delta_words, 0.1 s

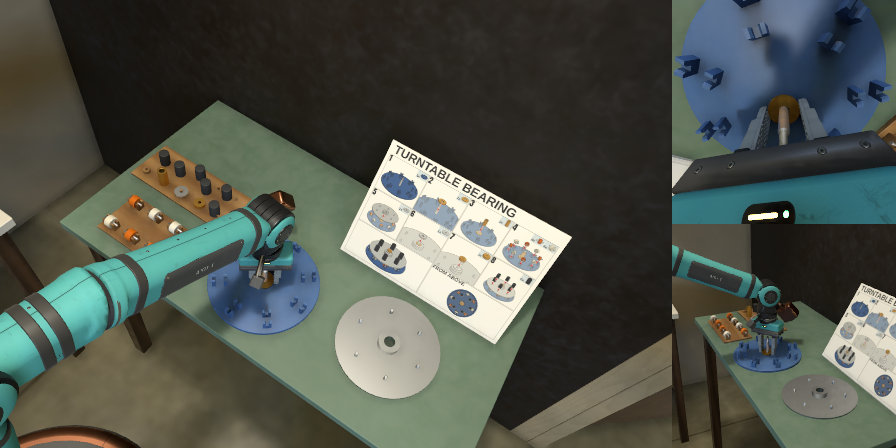R -20 1026 574, 0 100 1, -100 0 -9, 41. Camera 1847, 11 81 58, 99 -14 0

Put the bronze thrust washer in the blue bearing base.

R near 1 tipaway 0 open 16
